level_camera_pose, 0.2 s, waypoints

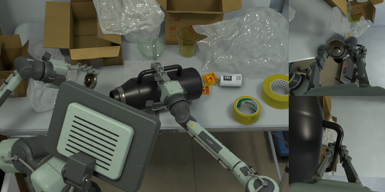R 23 1149 1112, -37 0 93, 14 -99 6, 11. L -204 1190 1090, 74 60 32, 48 -79 38, 63. Camera 1356, -1 76 65, 100 1 0
R506787528463500593514401506011 L449797523574560532548421538063

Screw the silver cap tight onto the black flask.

R507785528463500593516402506000 L449797522574560532548421538050
